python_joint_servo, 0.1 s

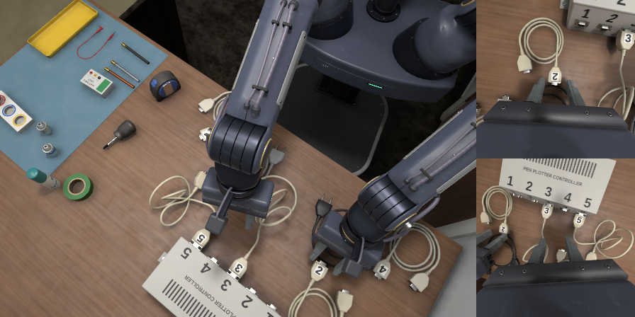R joints -27 54 -33 61 12 56 -7, 664 -108 134, 27 10 -96, 17 -98 -6, 39. L joints -13 53 -2 78 -36 32 28, 650 91 47, 42 -6 -91, -14 -99 0, 43. Torso joints 448. Camera 762 -58 771, -31 -15 -94, -43 90 0
right.servo_j([-0.473, 0.950, -0.567, 1.065, 0.207, 0.970, -0.130])
right.gripper.move(0.039)
left.servo_j([-0.224, 0.928, -0.034, 1.364, -0.630, 0.553, 0.485])
left.gripper.move(0.043)
torso.move(0.448)

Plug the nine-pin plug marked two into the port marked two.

left.servo_j([-0.221, 0.940, -0.039, 1.364, -0.633, 0.539, 0.487])
